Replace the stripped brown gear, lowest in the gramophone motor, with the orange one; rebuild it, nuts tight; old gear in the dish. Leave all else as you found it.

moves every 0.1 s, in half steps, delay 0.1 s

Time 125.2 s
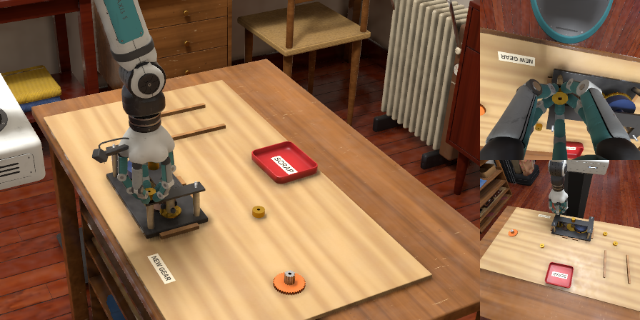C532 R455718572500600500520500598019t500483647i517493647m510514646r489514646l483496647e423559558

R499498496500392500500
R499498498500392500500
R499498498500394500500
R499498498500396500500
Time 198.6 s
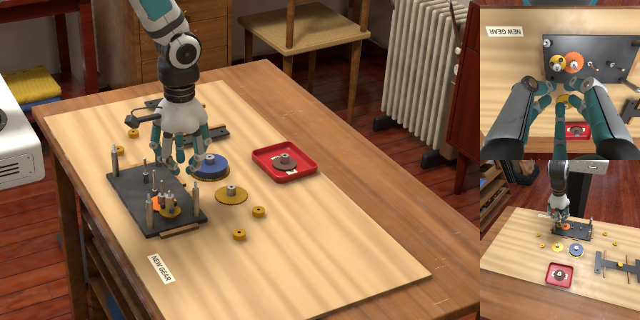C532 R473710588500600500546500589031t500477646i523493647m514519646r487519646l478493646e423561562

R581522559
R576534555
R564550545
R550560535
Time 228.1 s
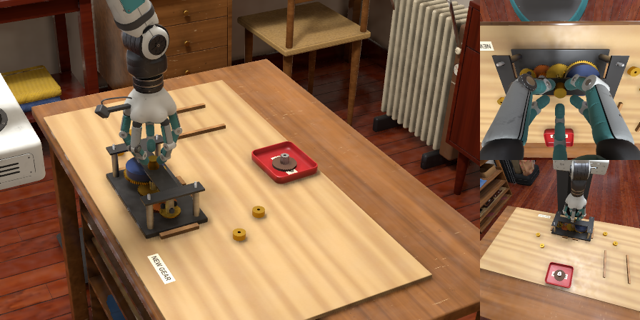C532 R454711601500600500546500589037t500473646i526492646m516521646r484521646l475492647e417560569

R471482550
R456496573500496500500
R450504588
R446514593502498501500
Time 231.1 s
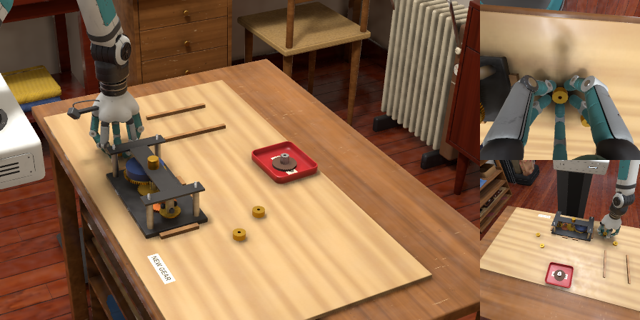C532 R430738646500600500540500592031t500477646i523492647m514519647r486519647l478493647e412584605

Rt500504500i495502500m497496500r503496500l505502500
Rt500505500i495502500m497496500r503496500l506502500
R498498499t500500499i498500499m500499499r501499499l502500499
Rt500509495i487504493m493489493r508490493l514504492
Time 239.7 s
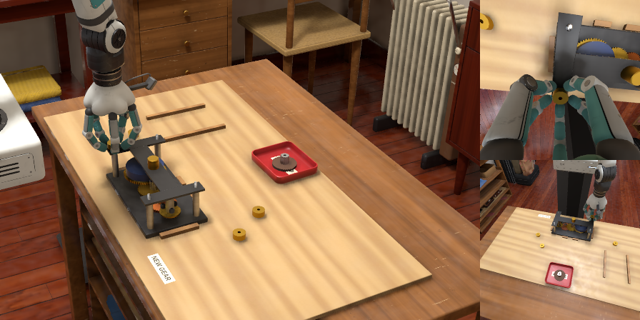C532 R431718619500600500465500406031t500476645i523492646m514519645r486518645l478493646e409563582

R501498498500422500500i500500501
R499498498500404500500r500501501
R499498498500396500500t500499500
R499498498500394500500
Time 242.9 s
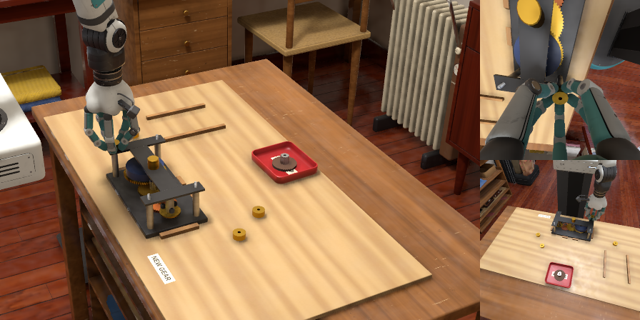C532 R432718619500600500407500537021t500482646i518493647m511514646r489514647l483495646e409563582

R499498498500606500500l517504490
R499498498500606500500l517503490
R499498498500606500500
R499498498500606500500i482510490m489488491l518503490
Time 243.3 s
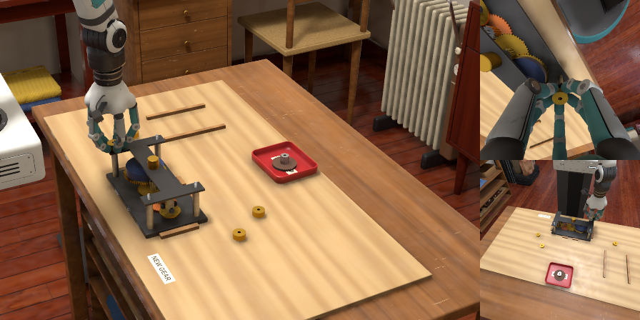C532 R432718619500600500460500592020t500482646i517493646m511514646r488514647l483495646e409563582

R499498498500606500500
R499498498500606500500
R499498498500606500500
R499498498500606500500
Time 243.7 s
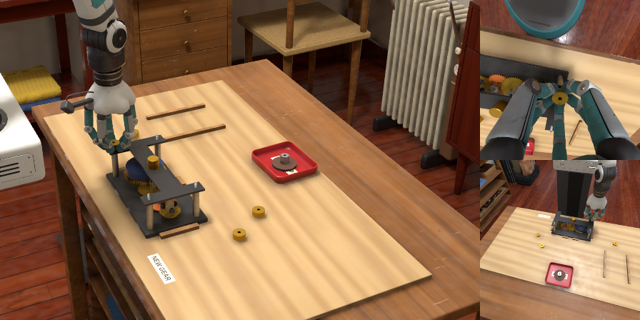C532 R432718619500600500537500593020t500482646i517494647m511515646r488514647l483495646e409563582

R499498498500606500500
R499498498500604500500
R499498498500604500500
R499498498500606500500
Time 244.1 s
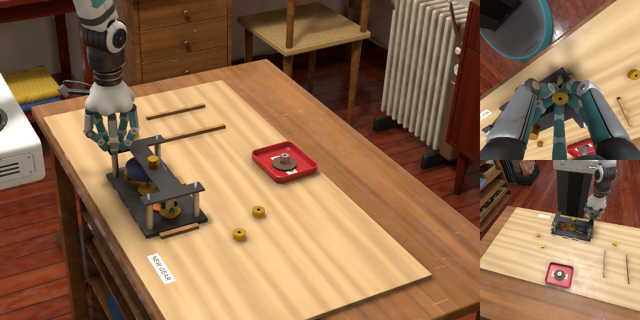C532 R432718619500600500587500548020t500482646i517494647m511515646r488514647l483495646e409563582

R499498498500606500500
R499498498500606500500
R499498498500606500500i483510489l518503489
R499498498500606500500
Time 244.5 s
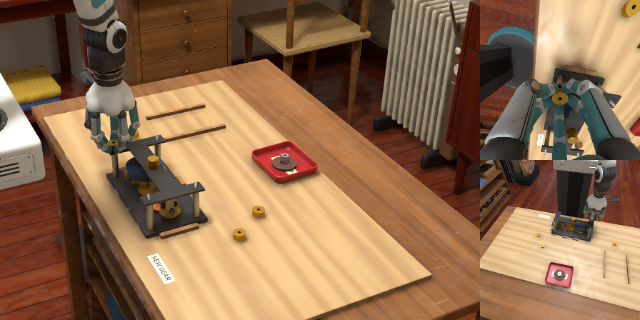C532 R432718619499600500593501463020t500482646i517494647m511515646r488514647l483495646e409563582

R499498498500606500500
R499498498500606500500
R499498498500604500500
R499498498500604500500t500510495i484508490m491488492r512487491l517502491
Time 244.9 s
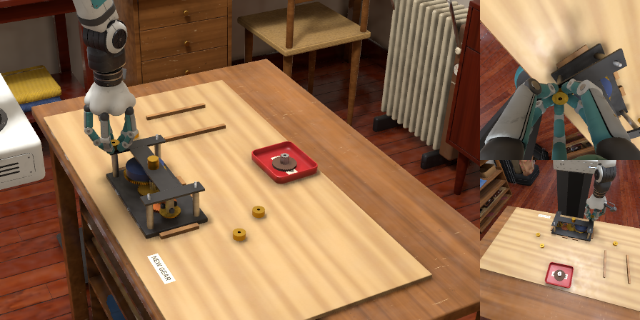C532 R432718619499600500540500408020t500482646i517494647m511515646r488514647l483495646e409563582

R499498498500594500500t500505497i493504496m496494496r505494496l508501496
R499498498500578500500t500499500i500501500m500501500r500499500l500501500
R499498498500550500500i501500500r499500500l499500500
R499498498500520500500m500501500r499500500
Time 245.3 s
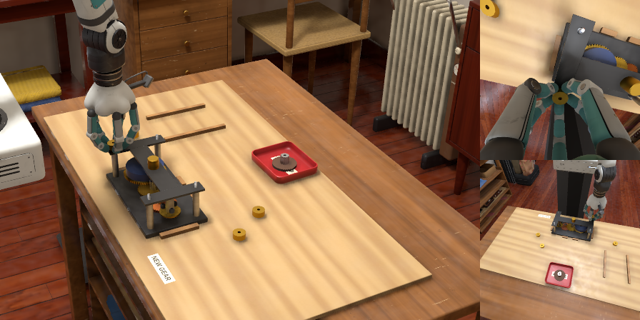C532 R432718619500600500479500402021t500481646i518494647m511515646r488514647l483495646e409563582

R499498498500504500500t500499500i501501500r499501500l500499500
Rt500498499i501500499m501501499r499502499l499499499
Rt500495499i505499499m503504499r497505499l495497499
Rt500496500i506499499m503504500r498505500
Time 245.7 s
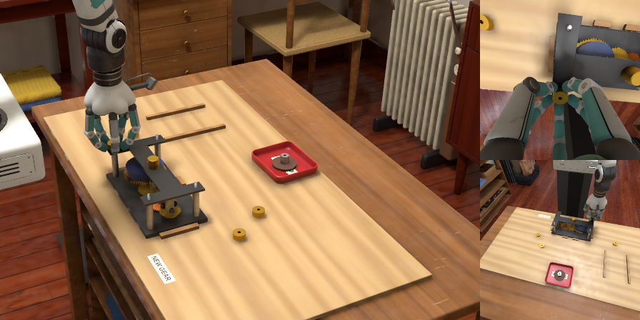C532 R432718619500600500464500407026t500479646i520493647m512517646r486516647l481494646e409563582

R501498498500498500500i505499500m502503501l496498501
R501498498500476500500t500499501i502500500r500502500
R501498498500448500500
R499498498500422500500i499500500
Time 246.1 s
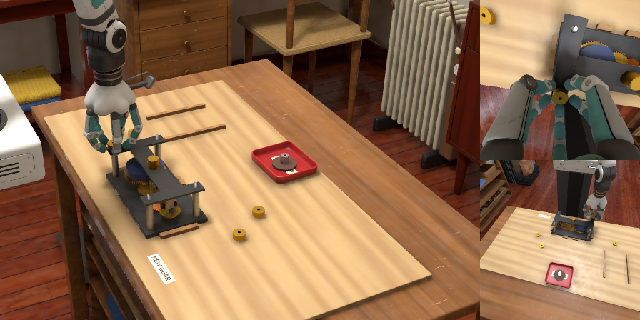C532 R432718619500600500476500403034t500475646i525492646m515520646r485520647l476492647e409563582

R499498498500404500500
R499498496500396500500i499500500
R501498496502396501500
R501498498502396501500
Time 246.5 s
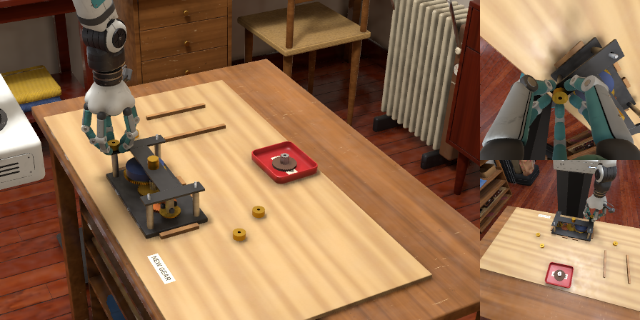C532 R432718619500600500536500407034t500475647i524492646m515520647r485520646l476492647e409563582

R501498498500394500500
R499498498500394500500
R499498498500396500500
R499498498500396500500
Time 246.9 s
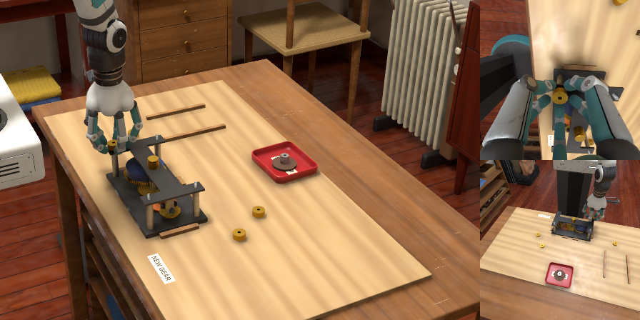C532 R432718619500600500591500459034t500475647i524492646m515520647r485520646l476492647e409563582

R501498498500394500500
R501498498500394500500
R499498498500396500500
R499498498500396500500
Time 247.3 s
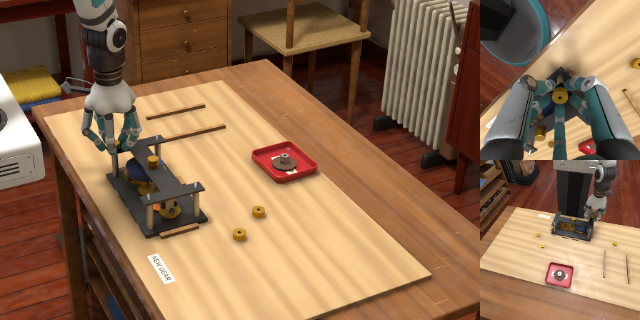C532 R432718619500600500594500535034t500475647i524492646m515520647r485520646l476492647e409563582

R499498498500394500500
R499498498500394500500
R499498498500396500500
R501498498500396500500
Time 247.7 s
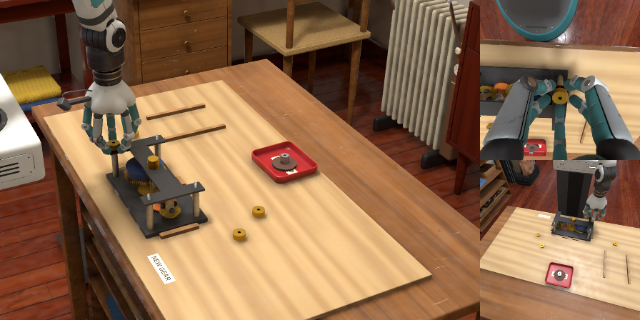C532 R432718619500600500533500595034t500475647i524492646m515520647r485520646l476492647e409563582

R501498498500394500500
R499498498500394500500
R499498498500396500500
R499498498500396500500t500501500i499500500m499499500r501500500l502501500
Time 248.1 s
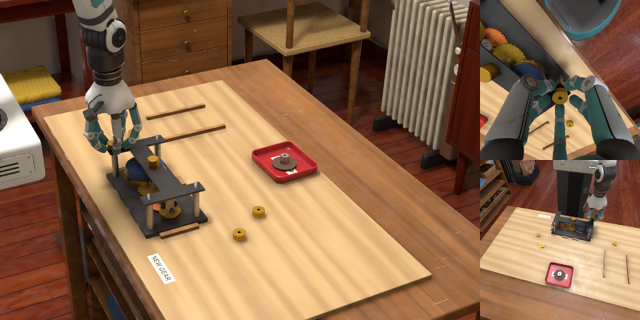C532 R432718619500600500456500590034t500475647i524492646m515520647r485520646l476492647e409563582

R501500498500394500500t500505500i496502500m497496500r503497500l505502500
R501500498500396500500l506502500
R499498498500408500500t500505500i496502500m497496500r503496500l506502499
R499498496500426500500t500505500i495501500m497496500r503496500l506502499
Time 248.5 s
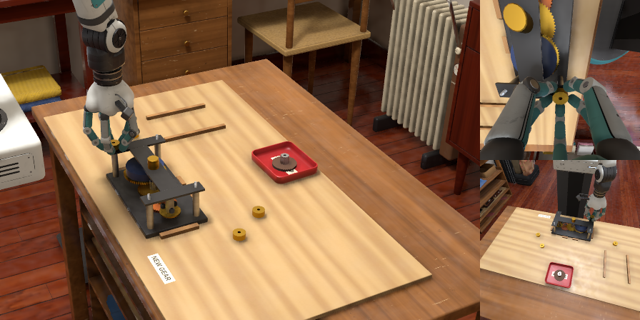C532 R432718619500600500406500535027t500479647i521493646m513517647r487518646l481494647e409563582

R499498496500456500500t500503500i495501500m497496500r503496500l506502500
R499498498500486500500t500500499i495501500m500499500r500499500l501501500
R499498498500522500500t500503498i498501499m498496498r502497498l504502498
R499500498500550500500t500509496i492503495m494491494r506492495l510504494
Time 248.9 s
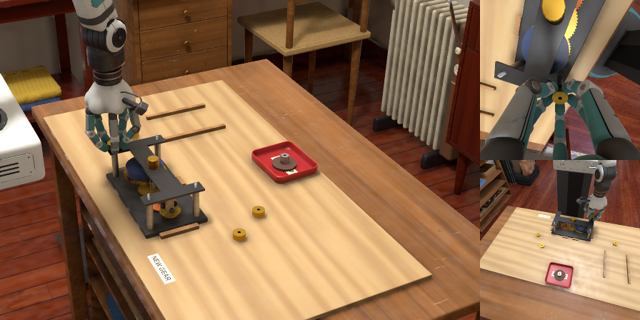C532 R432717619500600500400500509024t500480647i518494647m511517648r488517648l482494648e409563582

R499500498500576500500t500513494i485506491m490486491r510486491l517506490
R499498498500594500500t500513494i484506490m489485490r510485490l519505489
R499498498500602500500t500511495i487506492m490488492r508486492l516504491
R499498498500604500500t500512494i486507491m489487491r508485491l518504490
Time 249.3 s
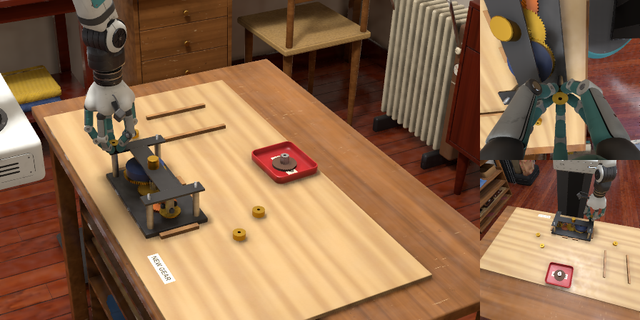C532 R432718619500600500424500564021t500482647i516493646m511515647r490516646l483495647e409563582

R499498498500606500500t500513493i484508490m488485489r509483489l520504488
R501498498500606500500
R501498498500606500500
R501498498501604498500
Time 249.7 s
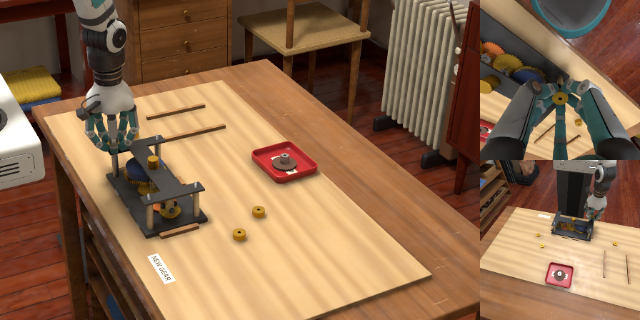C532 R432718619500600499491501600021t500482647i516494646m511515647r489516646l483495647e409563582

R501498498501604498500
R501498498500604500500
R501498498502606501500
R501498498502606501500
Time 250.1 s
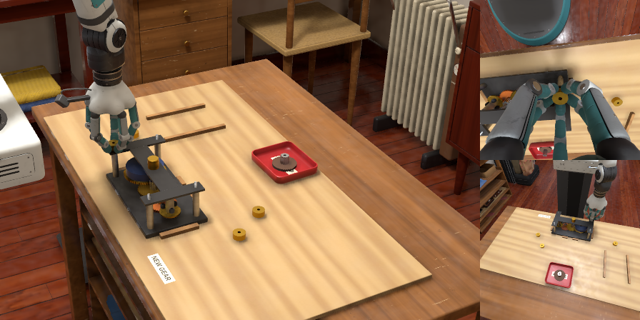C532 R432718619500600499563501577021t500482647i516494646m511515647r489516646l483495647e409563582

R501498498500604500500
R501498498500604500500i484509490m488485490r508483490l520504488
R501498498501606498500
R501498496501606498500
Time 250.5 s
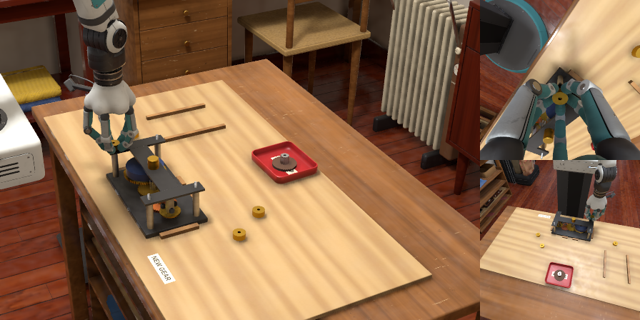C532 R432718619499600500599501510021t500482647i516494646m510515647r489516646l483494647e409563582

R501498496500604500500
R501498496500604500500
R501498496500604500500
R499498496500604500500
